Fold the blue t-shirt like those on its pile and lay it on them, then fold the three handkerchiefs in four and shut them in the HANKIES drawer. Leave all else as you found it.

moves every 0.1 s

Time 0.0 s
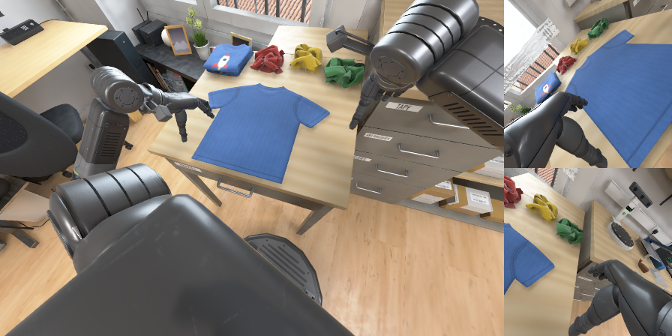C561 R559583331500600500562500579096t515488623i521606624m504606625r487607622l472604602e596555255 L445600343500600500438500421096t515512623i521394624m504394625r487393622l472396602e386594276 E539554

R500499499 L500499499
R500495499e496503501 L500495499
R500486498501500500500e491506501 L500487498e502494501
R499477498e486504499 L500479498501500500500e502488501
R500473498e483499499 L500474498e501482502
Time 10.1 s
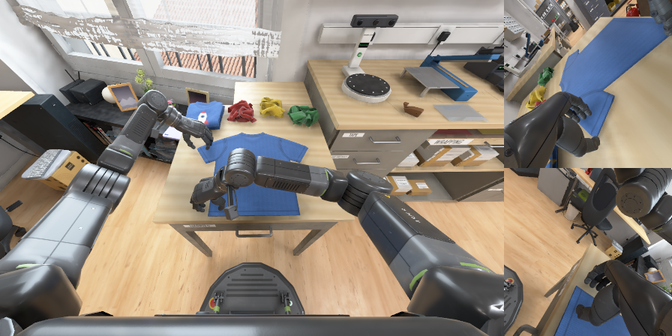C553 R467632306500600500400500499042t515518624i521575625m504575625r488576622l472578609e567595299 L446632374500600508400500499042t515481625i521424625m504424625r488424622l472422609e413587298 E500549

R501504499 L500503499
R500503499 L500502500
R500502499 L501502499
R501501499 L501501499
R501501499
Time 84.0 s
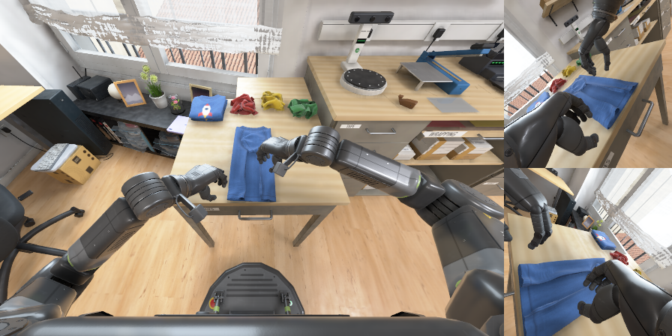C553 R513615337487599509438485577030t515524624i521569626m504569625r488570622l473571610e606587285 L473619316516598513453519414032t515476624i521430625m504430625r487429622l472427609e395614252 E500549

R509501474501515504500 L509509500502491499500
R505506474501515503500 L510510500502491498500
R502512473502515503500 L510510500501492498500
R501520473502514503500 L511511500501492499500
R501525474502513503500e497524480 L511512500501492499500
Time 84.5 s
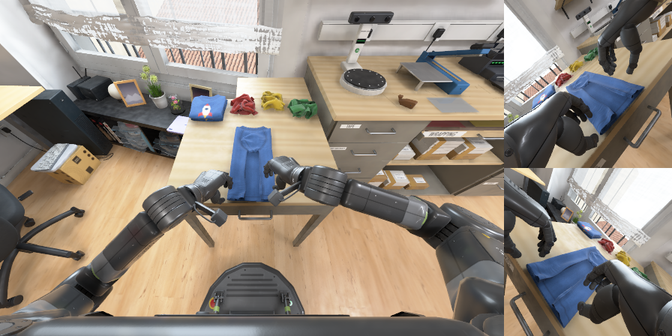C553 R515620323484597516463479590031t515524624i521570626m504570625r488571622l473573610e608596276 L478625316517597518467523408032t515476624i521430625m504430625r487429622l472427609e404621248 E500549

R501524478502511502500e496521481 L510510500501493499500
R500518483502508501500e496517485 L508507500501494499500
R499509491501504501500 L504503500
hold
hold
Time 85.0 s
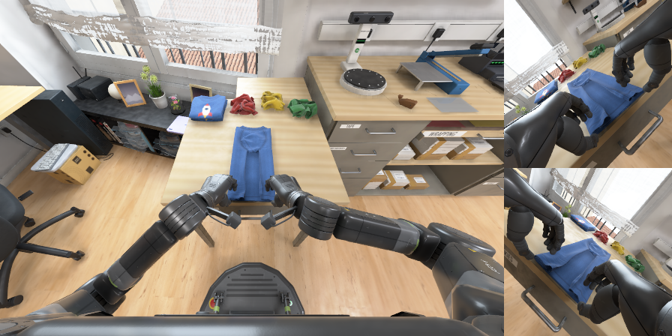C553 R515628316483596521475475594031t515524624i521570626m504570625r488571622l473573610e607603269 L482628316516596521475524406032t515476624i521430625m504430625r487429622l472427609e409625246 E500549

hold
R500500500
hold
R500501501 L499500501
R500501501
hold
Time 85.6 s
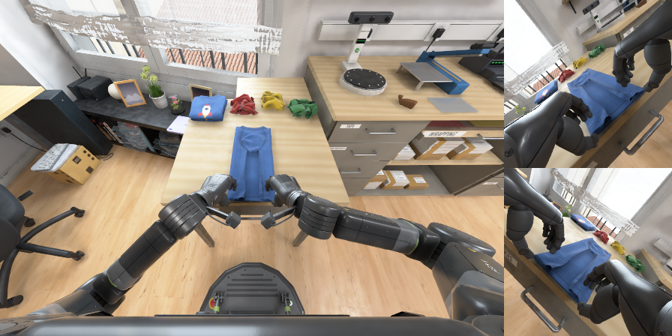C553 R516629317483596521475476594031t515524624i521570626m504570625r488571622l473573610e607603269 L481628317516596521475524406032t515476624i521430625m504430625r487429622l472427609e409625246 E500549

hold
R499502500 L500502500
R499504500 L500504500
R499507500 L500507500
R500508500 L500508500
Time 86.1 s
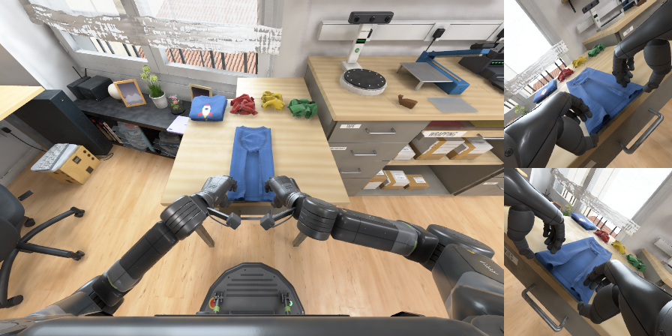C553 R515631317483596520475476594031t515524624i521570626m504570625r488571622l473573610e607604268 L481631317516597520475524406032t515476624i521430625m504430625r487429622l472427609e409625244 E500549

R500509501 L500509501
R500509501 L500509501
R499508500 L501508500
R499505500 L500505500
R500503500 L500503500
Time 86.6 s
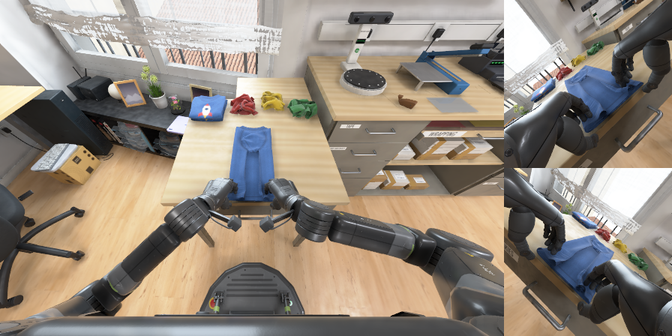C553 R515634317483596521475475594032t515524624i521570625m504570625r488571622l473573610e607605267 L482634317516596521475524406032t515477624i521430625m504430625r487429622l472427609e408625242 E500549

hold
hold
R500502498 L500501498
R500502496 L500501496m499500501
R500502494 L500501494
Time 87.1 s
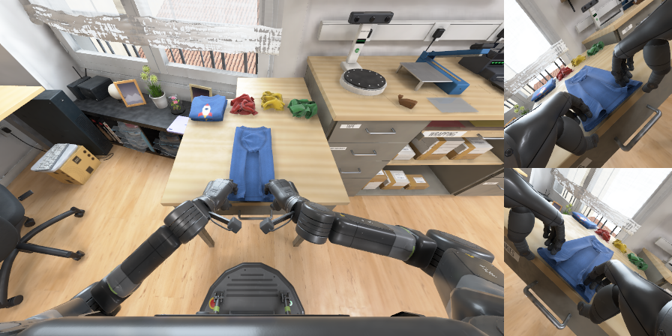C553 R515634316483596521475475593033t515524624i521572626m504571625r488571622l473573610e607605266 L482634316516596521475525406032t515476624i521430625m504428625r487429622l472427609e408625241 E500549

R500502494 L500501494
R500502493 L500501494
R500502494i500497499m501499500 L500501494m500502500
R500502496m501498500
Lm501503499
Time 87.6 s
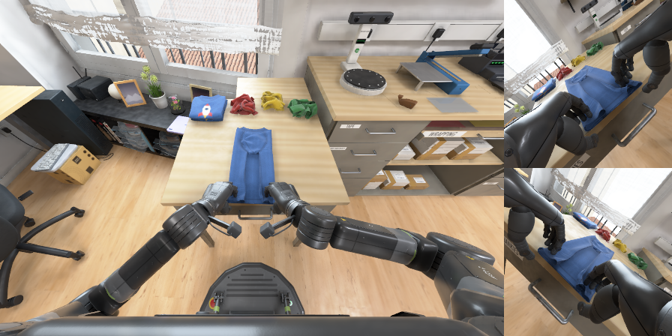C553 R515634314483596521475475593032t515524624i521571625m505570625r488571622l473573610e607606265 L482634314516596521475525406032t515476624i521430625m503428626r487429622l472427609e408625239 E500549

Ri500497500m500498500
Ri500497500 Lm501503499
Lm500503500
Rt500502500i500496500m499497500r500498500l500498500 Lt500498500i500502500m500504500r500502500l500503500
Ri500498500m499499500r500494500l500494500 Lt500497500i500501500m500501500r500505500l500506500
Rt501508499i500496499m500497499 Lt501491498i500504499m500502499r500505500
R499502500t500501500i500498500m500499500r500498500l500498500 Lt500499500i499500500m500501500r500502500l500502500
Rt501505499i500495499m500497499r500497500l500497500 Lt500495499i500503500m500503500r500503500l500502500
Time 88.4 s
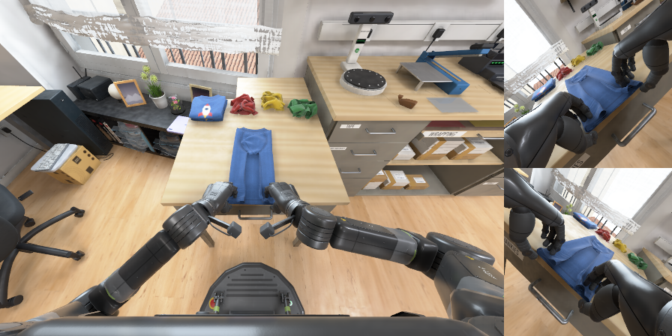C553 R515634314483596521475475593025t515529624i521569625m504569625r488565622l472568610e607606265 L482634314516596521475525406024t516471623i521432625m504430625r487434622l472432609e408625239 E500549

Rt500499501i500499500m500498500r500501500l500500499 L500500500t499502501i500500501m500501500r501500500l501500500
Rm500499500r500498500l500498500 L501500500i500499500m500501500r500501500l501501500
Rt500506499i500496499m500498500 Lt500495499i500502499m500502499r500501500l500502500
R500501500t501514496i500491498m500496499r500497500l500498500 Lt500500501i500502500m500502500r500499500l500499500
Rt501516495i500490498m500495499 Lt500499500i500501500m500500501r500501500l500501500
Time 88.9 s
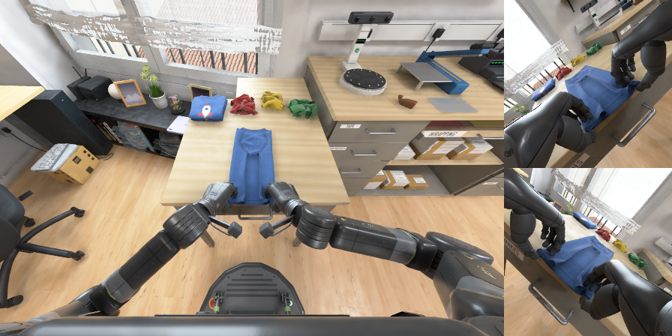C553 R515634314483596521475475593013t516537622i521565624m504566625r488563622l472565609e607606265 L482634314516596521475524406022t515470624i521434625m504431625r488435622l472433609e408626240 E500549

Rm500495499l500498500 Lt501494499i500503500m500502500r500501500
Rt500503499r500498500l500498500 Lt501485496i500507498m500504499r500503500l500503500
Rt500501500l500498500 Lt501485495i500508498m500505499
Rt500502499i500495499m500498499r500498500l500498500 L500500501t501489496i500507498m500505499r500502500l500502500
R499501501t500504499m500497499l500498500 L500500502r500502500l500502500
